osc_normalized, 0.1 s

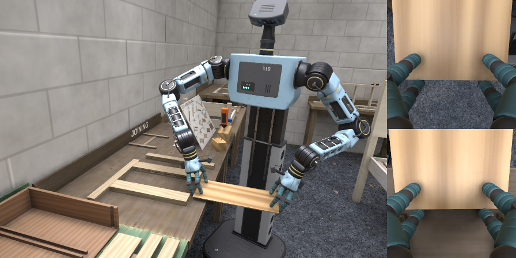R 403 -97 805, -11 31 -94, 94 33 0, 76, tips 19 -46 132, 19 46 131, -19 46 131, -19 -46 132. L 296 205 805, 13 -35 -93, -94 -33 0, 76, tips 19 46 131, 19 -46 131, -19 -46 131, -19 46 131. Base. Camera 1227 416 1376, -79 -53 -31, -57 82 4

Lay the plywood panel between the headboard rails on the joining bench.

[0.000, 0.000, 0.000, 0.000, 0.000, 0.000, -0.13, 0.000, 0.053, -0.001, 0.000, -0.062, 0.000, 0.000, -0.069, 0.000, 0.000, 0.062, 0.000, 0.000, 0.000, 0.000, 0.000, 0.000, 0.000, -0.36, 0.000, 0.000, 0.000, 0.000, 0.000, 0.000, 0.000, 0.000, 0.000, 0.000, 0.000, 0.000, 0.000, 0.000, 0.000]
